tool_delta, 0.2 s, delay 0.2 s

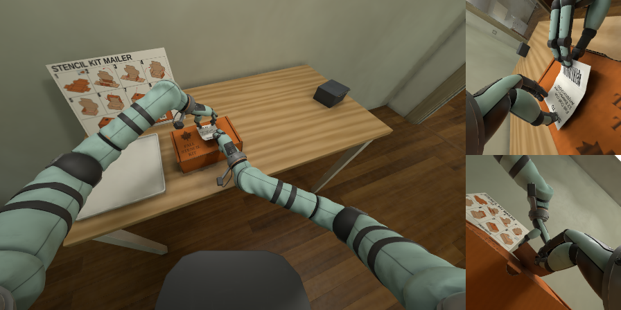R -61 446 395, -45 48 76, -20 -88 43, 0, tips 13 35 104, 17 44 104, 4 42 105. L -105 454 471, -6 98 19, -92 2 -39, 36, tips 13 -15 105, 17 -63 106, 3 -63 105. Base. Head 0 46. Camera 1337, 0 82 58, 100 0 0

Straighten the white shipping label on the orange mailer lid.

R500499500500500500500t504517492i499490496m500492495 L502501514500500500501t500500500i500500500m500500500 B500500500
